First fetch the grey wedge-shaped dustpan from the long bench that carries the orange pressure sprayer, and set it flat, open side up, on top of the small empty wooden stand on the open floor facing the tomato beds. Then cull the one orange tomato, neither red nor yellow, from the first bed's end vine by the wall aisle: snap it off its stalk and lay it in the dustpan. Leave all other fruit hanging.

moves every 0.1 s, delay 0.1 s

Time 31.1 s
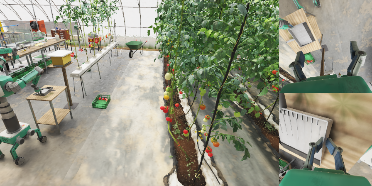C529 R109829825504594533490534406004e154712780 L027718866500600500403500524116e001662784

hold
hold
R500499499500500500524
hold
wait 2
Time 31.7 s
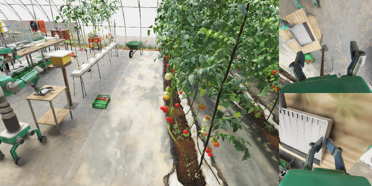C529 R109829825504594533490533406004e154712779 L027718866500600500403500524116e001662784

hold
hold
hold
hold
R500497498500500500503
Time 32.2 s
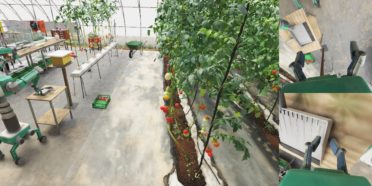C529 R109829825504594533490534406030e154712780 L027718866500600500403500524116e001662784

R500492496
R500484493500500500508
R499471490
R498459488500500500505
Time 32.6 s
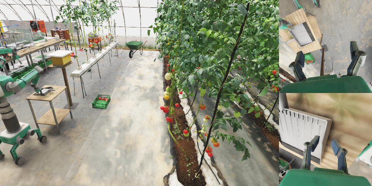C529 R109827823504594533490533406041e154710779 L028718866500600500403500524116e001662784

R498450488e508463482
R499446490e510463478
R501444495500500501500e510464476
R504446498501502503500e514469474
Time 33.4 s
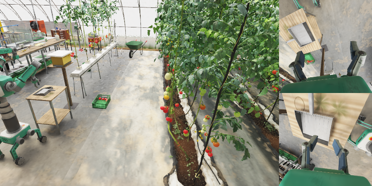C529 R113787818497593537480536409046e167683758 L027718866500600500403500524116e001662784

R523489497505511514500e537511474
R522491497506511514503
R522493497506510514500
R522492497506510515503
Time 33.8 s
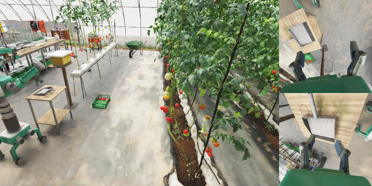C529 R123782818485588545459536416059e183686746 L028718866500600500403500524116e001662784

R522492497505510515500
R522492497505510514504
R522492497506510514500
R521492497506511514503
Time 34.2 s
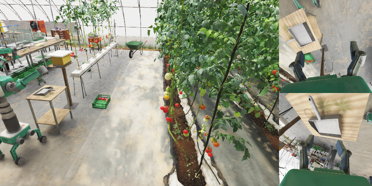C529 R133779817474580554440531426066e197694733 L028718866500600500403500524116e001662784

R522492497506511514500
R522491498506510514503
R521491498506510514500
R521491497505510514504
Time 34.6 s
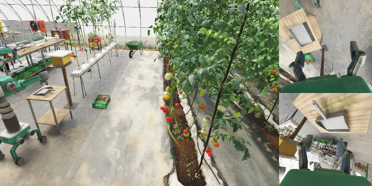C529 R142776816467568565424522439072e208706719 L028717866500600500403500524116e001662784

R521492497505510514500
R521492498506510514500
R520492497506510513500
R518492497505509511504
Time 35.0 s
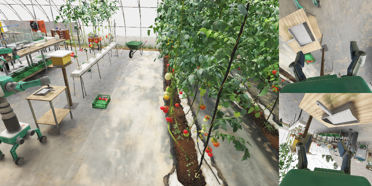C529 R152773815465556575413509452076e214718706 L028717866500600500403500524116e001662784

R512493498503506508500
R506496499502503505500
R502497500
R500498500500501500500
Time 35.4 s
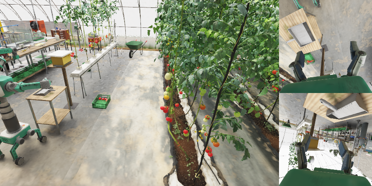C529 R158771815465547581408499461080e215724699 L028717865500600500403500524116e001662784

hold
hold
R498499499 B500499500
B499496499
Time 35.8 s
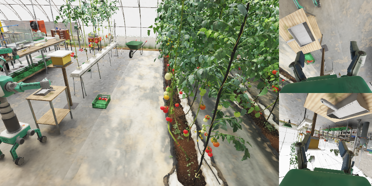C529 R158771815466547581408499462080e215725698 L028718866500600500403500524116e001662784

B498490499
B497482498
B495475497
B494469496
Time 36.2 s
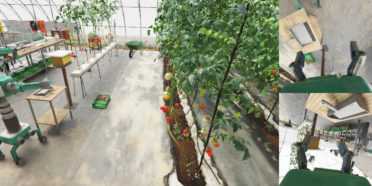C529 R161771813467548581407500462080e219725696 L030718864500600500403500525116e005662783

B493464495
B492459494
B490454494
B490449493
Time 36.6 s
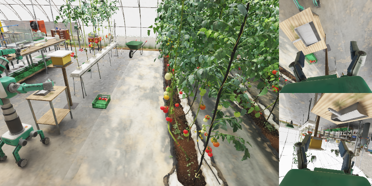C529 R177771805468547582407499463080e232725687 L047718858500600500403500526116e020662777

B489445493
B488441492
B487437491
B486433491
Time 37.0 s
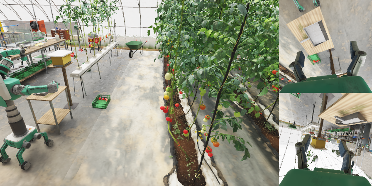C529 R200771792469548582406499465080e253725673 L072718848500600500404500528116e042662767

B486431491
B485429490
B485428489
B485426490
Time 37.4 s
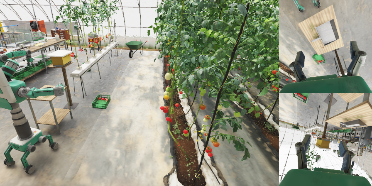C529 R229771775472547583405499468080e278725655 L102718834500600500405500531116e070662755

B485426490
B485426490
B485427490
B486429490
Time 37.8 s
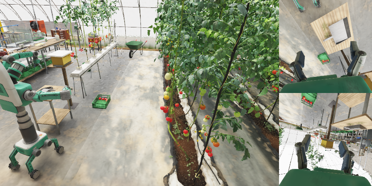C529 R260771756474547584404499471081e305725634 L135718819500600500406500534116e101663740

B486431490
B486433491
B486435492
B488439492
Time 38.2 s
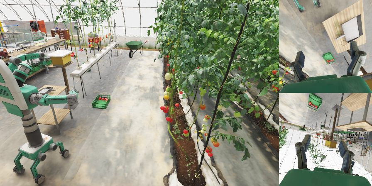C529 R288771737476547585404499474080e330725614 L166718803500600500407500536116e128663726

B489443492
B489448492
B490453493
B492458494
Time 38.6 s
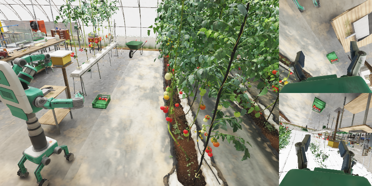C529 R312772720478547585403499476080e351725597 L191718790500600500408500538116e151663713

B493463495
B494469496
B495475497
B496481497
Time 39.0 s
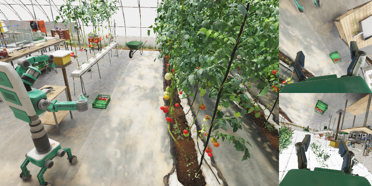C529 R327772709480547586403499477080e364725585 L207718780500600500408500540116e166663705

B497487498
hold
B500496500
B500493499
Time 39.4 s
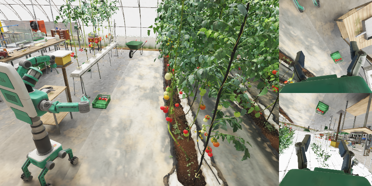C529 R332771705480547586403499478080e368724581 L212717777500600500409500540116e171662702

B501486498
B501479496
B501472495
B501466494
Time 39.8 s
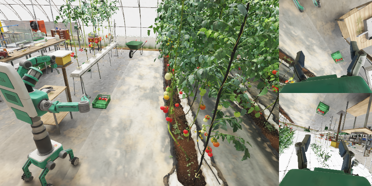C529 R336771703481548586402500478080e373725578 L216718776501600500409501541116e177662700

B502461493
B502456492
B502451491
B502446489
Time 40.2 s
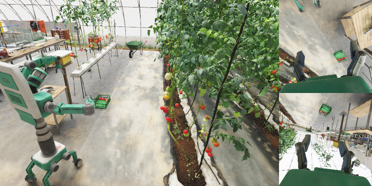C529 R353771694483547586402499481080e387725568 L236718769500600500410500543116e194663694

B502442489
B503437488
B503434488
B503431487
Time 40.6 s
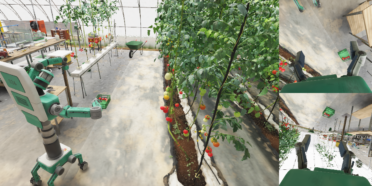C529 R378771680485548587401500484080e408725553 L263718759500600500411500546116e219663686

B502428486
B502426486
B503425486
B503425486
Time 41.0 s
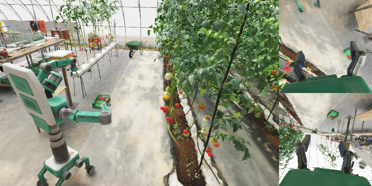C529 R409771662489548587401500488081e433725534 L296718746500600500413500549116e250663674

B503425486
B503426486
B503427486
B502428487
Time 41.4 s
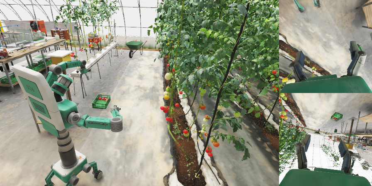C529 R440772642492547588400499492080e459725513 L332717730500600500415500553116e281663661

B502431487
B502434487
B503437488
B502441489
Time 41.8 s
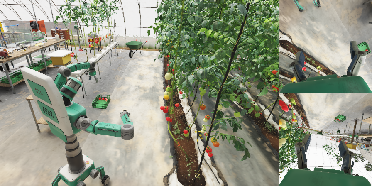C529 R469771621496547588400499496080e482725493 L364717714500600500417500556116e310662647

B502446490
B502451491
B502456492
B502461493
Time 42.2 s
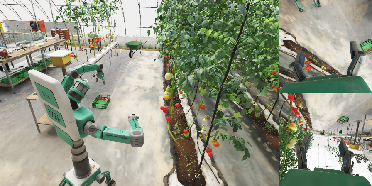C529 R490771605498547588400499499080e500725476 L388717700500600500419500559116e332662635

B501467493
B501473495
B501480496
B501487497
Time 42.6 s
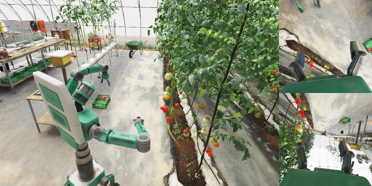C529 R504772594500547588400499500080e511725465 L403717691500600500420500560116e346662628

B500494498
B501497500
B502494499
B503487497
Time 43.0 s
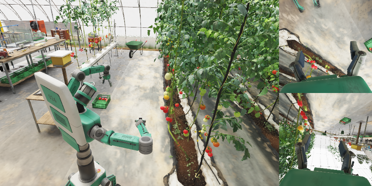C529 R507771591501547588400499501080e514724463 L407717689500600500420500561116e349662626

B505480496
B507473495
B508468493
B509463492
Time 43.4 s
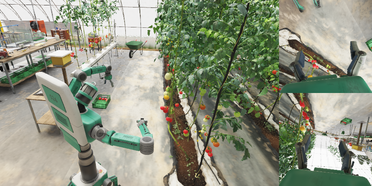C529 R513771588502548588400500502080e520725457 L414718687500600500421501561116e358663623

B511458491
B513453490
B514448489
B514444488
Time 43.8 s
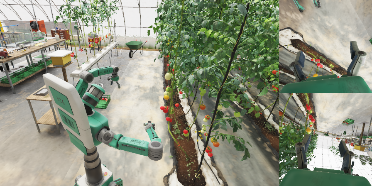C529 R532771576504547588400500505080e534725446 L436718678500600500423500563116e378663615

B515440487
B516436486
B517433485
B518430485
